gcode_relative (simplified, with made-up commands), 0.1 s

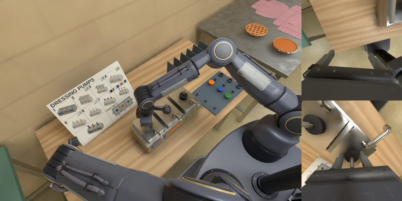R 465 151 160, -1 0 -100, -74 68 1, 50. L 359 448 303, 0 0 -100, -35 -94 0, 110. Base. Camera 157 346 906, 45 -32 -83, -64 -76 -5

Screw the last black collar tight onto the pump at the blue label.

T1 G91 G1 X0.0 Y0.0 Z0.0 A0.0 B0.0 C0.0 S30.0
